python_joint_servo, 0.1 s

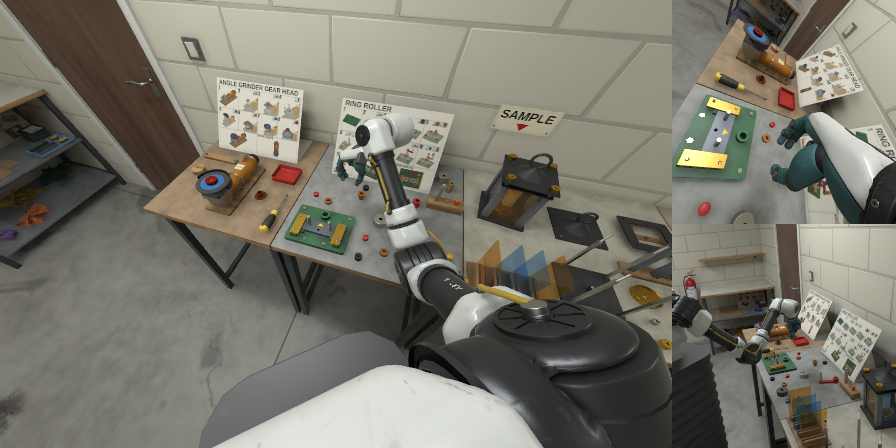R joints 34 18 93 33 -93 -23, 568 -287 201, 1 -2 -100, 87 48 0, 32, tips 16 25 124, 24 72 125, 6 72 124, -10 40 65, -21 39 59. Torso joints 456. Base. Head -22 52. Camera 62 -32 701, 57 -23 -79, -38 -93 0
arm.servo_j([0.588, 0.307, 1.631, 0.584, -1.618, -0.397])
arm.gripper.move(0.032)
arm.move_thumb(0.016, 0.025, 0.124)
arm.move_index(0.024, 0.072, 0.125)
arm.move_middle(0.006, 0.072, 0.124)
arm.move_ring(-0.010, 0.040, 0.065)
arm.move_little(-0.021, 0.039, 0.059)
torso.move(0.456)
base.move(0.000, 0.000, 0.000)
head.move(-0.385, 0.908)

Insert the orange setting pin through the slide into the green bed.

arm.servo_j([0.545, 0.471, 1.650, 0.644, -1.557, -0.244])
arm.gripper.move(0.025)
arm.move_thumb(0.016, 0.026, 0.124)
arm.move_index(0.024, 0.068, 0.125)
arm.move_middle(0.006, 0.069, 0.125)
